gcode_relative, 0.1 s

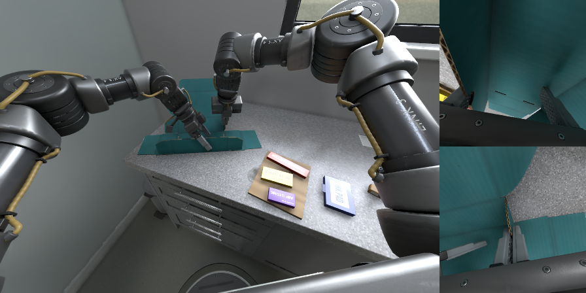R 651 -107 63, 27 0 -96, -5 -100 -1, 3. L 586 -26 25, -13 -50 -85, 99 -3 -14, 94. Base. Head -8 44. Camera 128 -11 425, 71 -10 -69, -14 -99 0

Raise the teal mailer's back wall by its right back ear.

T1 G91 G1 X-5.4 Y-0.1 Z-3.0 A-0.5 B-4.8 C0.2 S3.5
T2 G91 G1 X0.0 Y0.0 Z0.0 A0.0 B0.0 C0.0 S95.6
